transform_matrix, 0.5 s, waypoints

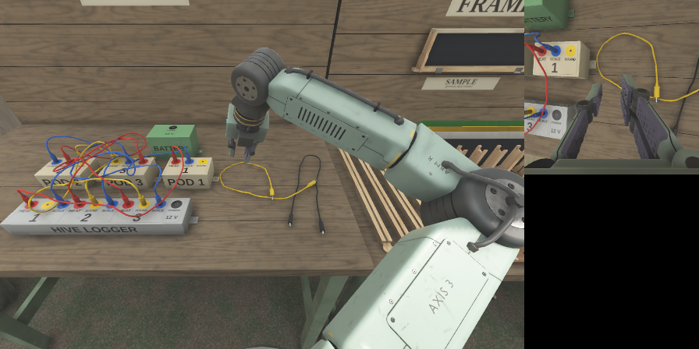R 734 57 164, 42 21 -89, 6 -98 -20, 26. Base. Head 0 40. Camera 241 0 502, 77 0 -64, 0 -100 0
matrix: 0.907 0.063 0.416 0.734 -0.027 -0.978 0.208 0.057 0.420 -0.200 -0.885 0.164; gripper: 0.026
base: 0.000 0.000 0.000
head: 0.000 0.700

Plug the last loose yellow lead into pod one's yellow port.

matrix: 0.990 0.038 -0.138 0.763 0.039 -0.999 0.008 -0.024 -0.138 -0.014 -0.990 0.108
